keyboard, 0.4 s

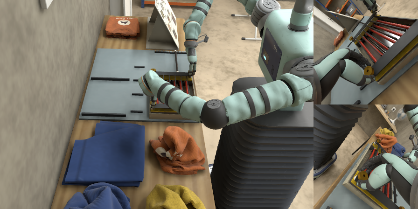R 206 842 1223, 0 100 1, -3 1 -100, 23, tips 11 21 104, 20 56 105, 5 57 106. L 24 842 981, 0 100 0, -3 0 -100, 23, tips 12 -21 104, 20 -57 106, 5 -57 105. Base. Camera 927, 3 66 75, 100 -5 0

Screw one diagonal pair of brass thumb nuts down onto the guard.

R> a1 q42 z3 thumb 1 -1 0 index 0 1 0 middle 0 2 -1 L> d1 f1 q42 z4 thumb 0 1 0 index 0 -1 0 middle 0 -2 0
